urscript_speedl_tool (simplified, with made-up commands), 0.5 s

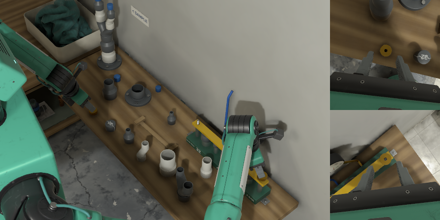R 269 1272 963, 33 94 7, 18 1 -98, 50. L -302 1368 1325, 31 91 28, 69 -1 -72, 50. Base. Camera 2190, -1 73 69, 100 1 0

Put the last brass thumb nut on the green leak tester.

right: speedl(in_tool([0.000, -0.001, 0.001, 0.00, 0.00, 0.00]), a=5)
right: rq_move(140)
left: speedl(in_tool([-0.002, 0.005, 0.095, 0.00, 0.00, 0.00]), a=5)
left: rq_move(139)
set_base([0.000, 0.000, 0.000])
